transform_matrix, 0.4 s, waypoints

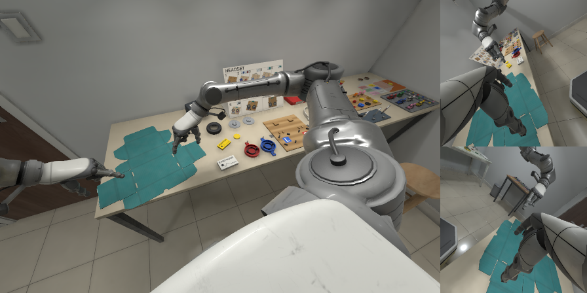R 516 -150 170, 0 14 -99, 0 99 14, 64, tips 9 -5 134, 17 104 136, 6 47 80, -11 43 71. L 517 154 171, 0 -14 -99, 0 99 -14, 66, tips 9 5 134, 17 -108 135, 6 -47 80, -10 -43 72. Base. Camera 119 -43 627, 54 -36 -76, -56 -83 0
right matrix: -1.000 -0.003 -0.001 0.516 -0.003 0.991 0.137 -0.150 0.000 0.137 -0.991 0.170; gripper: 0.064; thumb: 0.009 -0.005 0.134; index: 0.017 0.104 0.136; middle: 0.006 0.047 0.080; ring: -0.011 0.043 0.071
left matrix: -1.000 0.000 -0.001 0.517 0.000 0.991 -0.136 0.154 0.001 -0.136 -0.991 0.171; gripper: 0.066; thumb: 0.009 0.005 0.134; index: 0.017 -0.108 0.135; middle: 0.006 -0.047 0.080; ring: -0.010 -0.043 0.072
base: 0.000 0.000 0.000

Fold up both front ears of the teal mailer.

right matrix: -1.000 0.001 -0.002 0.517 0.001 0.991 0.137 -0.150 0.002 0.137 -0.991 0.127; gripper: 0.041; thumb: 0.013 0.011 0.130; index: 0.016 0.086 0.127; ring: -0.011 0.044 0.071
left matrix: -1.000 0.005 -0.002 0.518 0.006 0.991 -0.137 0.154 0.002 -0.137 -0.991 0.127; gripper: 0.044; thumb: 0.013 -0.011 0.130; index: 0.017 -0.092 0.133
